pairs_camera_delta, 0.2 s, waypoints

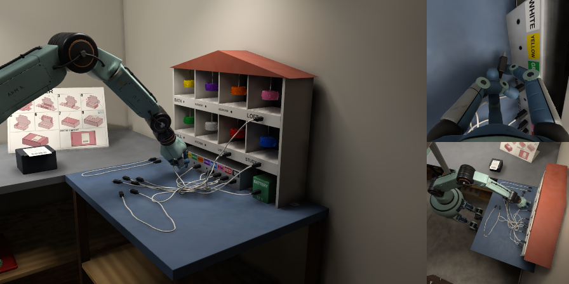R -114 97 1394, 28 69 67, 96 -23 -15, 25, tips 0 28 111, 13 8 146, 10 -15 121. Base. Camera 454, 1 -97 -24

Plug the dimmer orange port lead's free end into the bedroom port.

position x=-15 y=-3 z=-1 grip=+6 thumb thumb_x=+0 thumb_y=-1 thumb_z=+1 index index_x=+0 index_y=+0 index_z=+0 middle middle_x=+9 middle_y=-4 middle_z=-12
